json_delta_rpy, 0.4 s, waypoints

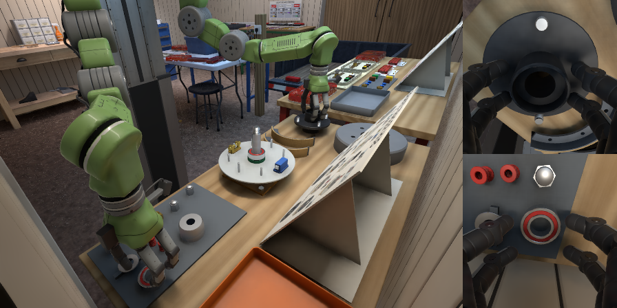R 517 -424 48, -1 0 -100, 98 18 -1, 49, tips 19 -33 147, 18 33 146, -18 32 146, -18 -32 147. L 498 346 66, -1 0 -100, 74 -67 -1, 60, tips 18 38 147, 18 -38 147, -18 -38 147, -18 38 147. Base. Camera 828 -533 450, -55 65 -53, 78 63 -5

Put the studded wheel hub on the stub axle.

{"right": {"position": {"x": 0.0, "y": -0.1, "z": -0.1}, "thumb": {"thumb_x": 0.0, "thumb_y": -0.1, "thumb_z": 0.0}, "index": {"index_x": 0.0, "index_y": 0.8, "index_z": -0.1}, "middle": {"middle_x": 0.0, "middle_y": 0.1, "middle_z": -0.1}, "ring": {"ring_x": 0.0, "ring_y": 0.4, "ring_z": -0.1}}, "left": {"position": {"x": -0.5, "y": -0.3, "z": -1.0}, "rotation": {"roll": 0.0, "pitch": -0.1, "yaw": 0.0}, "grip": 0.41, "thumb": {"thumb_x": 0.0, "thumb_y": -5.5, "thumb_z": 0.0}, "index": {"index_x": 0.0, "index_y": 5.5, "index_z": 0.0}, "middle": {"middle_x": 0.0, "middle_y": 5.5, "middle_z": 0.0}, "ring": {"ring_x": 0.0, "ring_y": -5.5, "ring_z": 0.0}}, "base": {"forward": 0.0, "left": -0.1, "turn_left": 0.0}}
